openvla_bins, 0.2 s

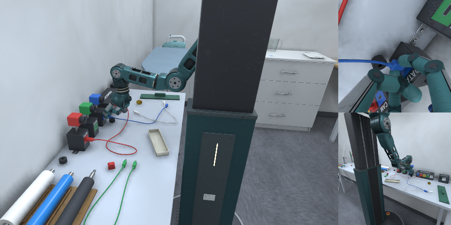R -297 18 1164, -56 72 42, -82 -54 -17, 24, tips 0 30 107, 13 8 151, -14 8 152. Base. Camera 596, 4 -89 -45

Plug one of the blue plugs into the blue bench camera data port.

128 128 128 128 130 123 16 128 128 128 128 128 128 128 128 128 128 128 128
